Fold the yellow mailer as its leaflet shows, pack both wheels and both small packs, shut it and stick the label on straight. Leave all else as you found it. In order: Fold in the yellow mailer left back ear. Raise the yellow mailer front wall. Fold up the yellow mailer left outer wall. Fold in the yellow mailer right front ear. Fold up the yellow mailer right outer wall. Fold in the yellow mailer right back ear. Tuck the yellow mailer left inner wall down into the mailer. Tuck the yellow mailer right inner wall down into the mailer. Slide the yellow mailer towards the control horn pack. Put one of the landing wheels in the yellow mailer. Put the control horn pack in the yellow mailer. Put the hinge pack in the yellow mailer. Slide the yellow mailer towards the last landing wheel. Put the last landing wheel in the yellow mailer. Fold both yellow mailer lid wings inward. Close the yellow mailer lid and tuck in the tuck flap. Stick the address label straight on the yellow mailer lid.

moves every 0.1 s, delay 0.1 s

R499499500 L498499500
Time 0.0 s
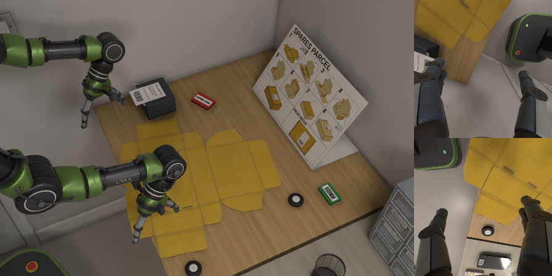C551 R461817428500600500570500571126t500425646i512574647m488574647e403728403 L416795516500600500430500429126t500575645i512426647m488426647e356706494

B501499495
B502498483
B505496465
B507495449
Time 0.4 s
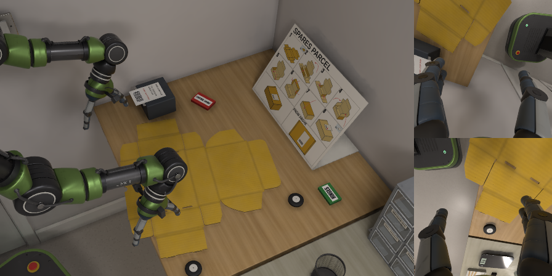C551 R462816424500600500572500569126t500425646i512574647m488574647e403728401 L419795514500600500428500431126t500575645i512426647m488426647e358705494

B509493437
L500499498 B509492431
B509491429
R498499499 B508492433
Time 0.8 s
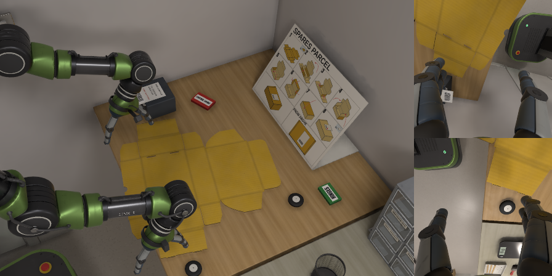C551 R467817399500600500583500555126t500425646i512574647m488574647e405728388 L441795495500600500417500445126t500575645i512426647m488426647e375705487

B507493442
B506495456
B504497473
hold
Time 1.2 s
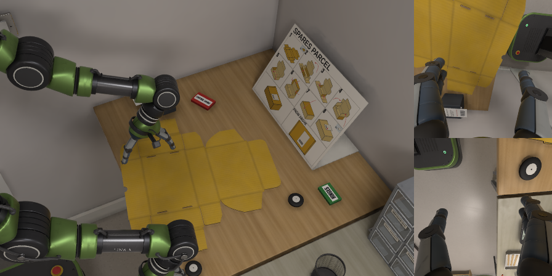C551 R467817377500600500591500542126t500425646i512574647m488574647e403728375 L456795475500600500409500458126t500575645i512426647m488426647e391706476

hold
hold
hold
hold
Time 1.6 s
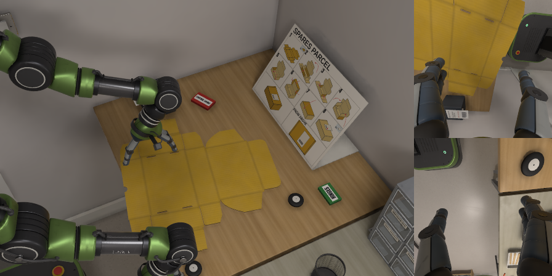C551 R467817376500600500591500541126t500425646i512574647m488574647e403728373 L456795475500600500409500459126t500575645i512426647m488426647e392706475

hold
hold
hold
hold
